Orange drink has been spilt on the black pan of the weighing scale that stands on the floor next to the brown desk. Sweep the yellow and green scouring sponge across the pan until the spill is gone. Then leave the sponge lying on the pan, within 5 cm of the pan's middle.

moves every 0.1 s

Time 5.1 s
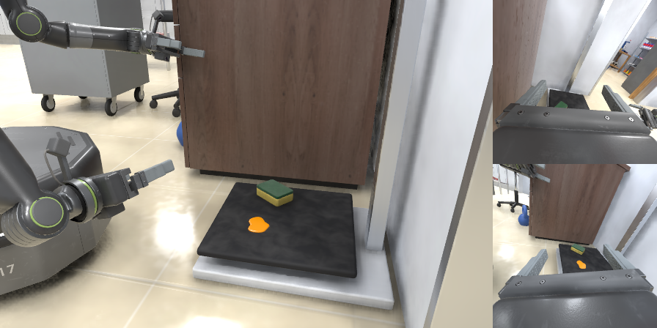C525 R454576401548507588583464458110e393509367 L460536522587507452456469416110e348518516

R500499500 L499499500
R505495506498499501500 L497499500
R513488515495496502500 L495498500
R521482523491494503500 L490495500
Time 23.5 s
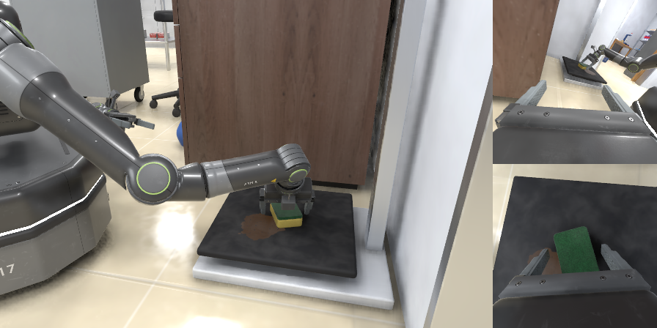C525 R524631453501586551600500498102e455581401 L408603549587507452456469416110e296602541

R500474493500500500506
R499467490
R499464488
R499458486
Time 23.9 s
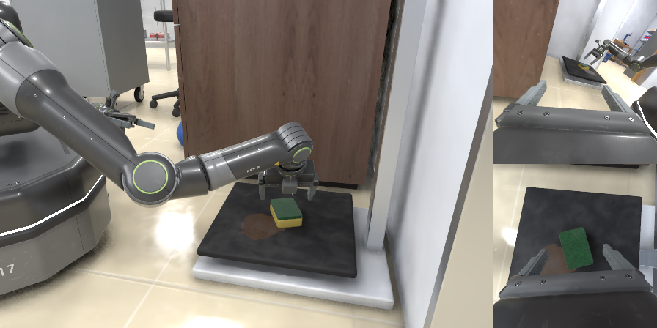C525 R524615448502586551600500498108e456578394 L408603549587507452456469416110e296602541

R499453484
R499451483
R499452483
R500461486
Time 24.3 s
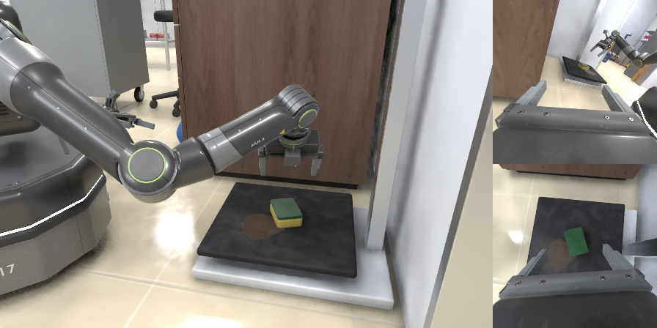C525 R524597441502586551600500498108e459570385 L408603549587507452456469416110e296602541

R500473490
R500487495
R499496499
hold
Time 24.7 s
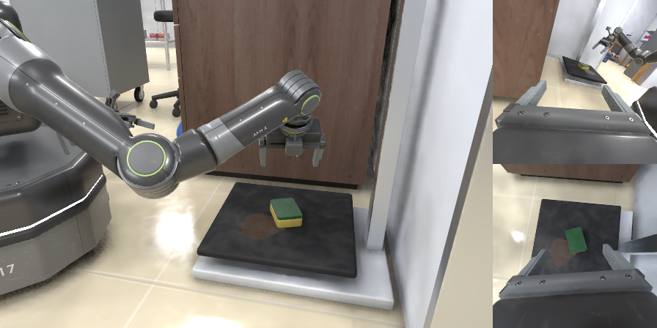C525 R524590439501586551600500498108e460566383 L408603549587507452456469416110e296602541

hold
hold
hold
hold
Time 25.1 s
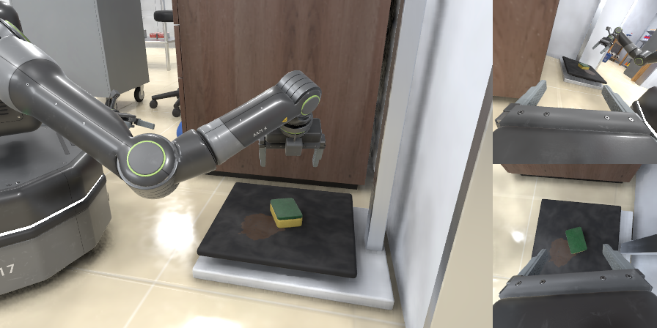C525 R524590439501586551600500498108e460566383 L408603549587507452456469416110e296602541

hold
hold
hold
hold
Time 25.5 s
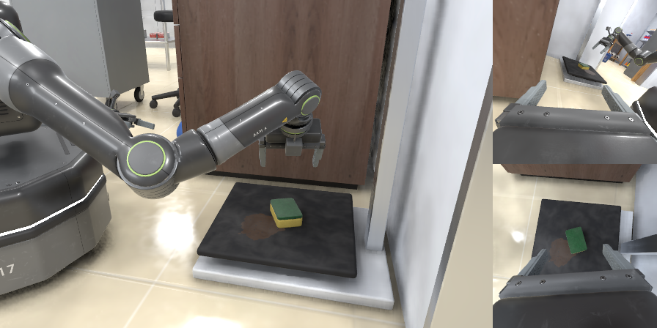C525 R524590439501586551600500498108e460566383 L408603549587507452456469416110e296602541

hold
hold
hold
hold
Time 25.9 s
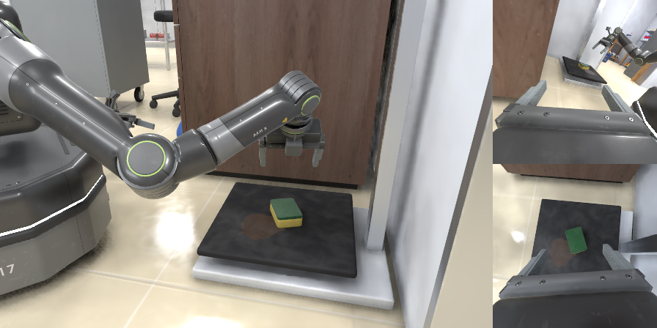C525 R524590439501586551600500498108e460566383 L408603549587507452456469416110e296602541

done
